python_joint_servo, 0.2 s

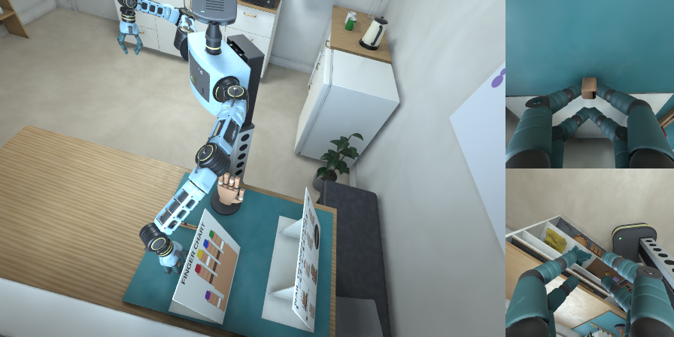R joints 109 120 -84 128 -77 102 19, 283 -441 291, 17 13 -98, -98 15 -15, 31, tips 19 -24 131, 19 24 131, -19 23 131, -19 -24 131. L joints 81 49 -121 37 -80 73 -147, 473 587 40, -23 25 -94, -73 -69 0, 11, tips 19 13 130, 19 -15 131, -19 -6 131, -19 4 131. Torso joints 758. Base. Camera 531 898 1051, -43 -44 -79, -83 53 15
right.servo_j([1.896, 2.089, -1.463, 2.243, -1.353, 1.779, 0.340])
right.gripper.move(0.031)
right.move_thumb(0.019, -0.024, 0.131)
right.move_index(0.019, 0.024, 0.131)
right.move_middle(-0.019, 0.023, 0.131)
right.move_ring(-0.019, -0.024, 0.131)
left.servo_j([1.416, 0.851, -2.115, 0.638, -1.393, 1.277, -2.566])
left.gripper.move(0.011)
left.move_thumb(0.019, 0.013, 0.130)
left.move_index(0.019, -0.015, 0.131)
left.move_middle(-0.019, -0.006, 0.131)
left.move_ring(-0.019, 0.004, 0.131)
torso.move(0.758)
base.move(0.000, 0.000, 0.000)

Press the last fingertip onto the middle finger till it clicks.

right.gripper.move(0.032)
right.move_middle(-0.019, 0.024, 0.131)
left.servo_j([1.440, 0.863, -2.119, 0.665, -1.403, 1.290, -2.554])
left.gripper.move(0.000)
left.move_thumb(0.019, -0.014, 0.114)
left.move_index(0.019, 0.025, 0.102)
left.move_middle(-0.019, 0.033, 0.098)
left.move_ring(-0.019, -0.035, 0.097)
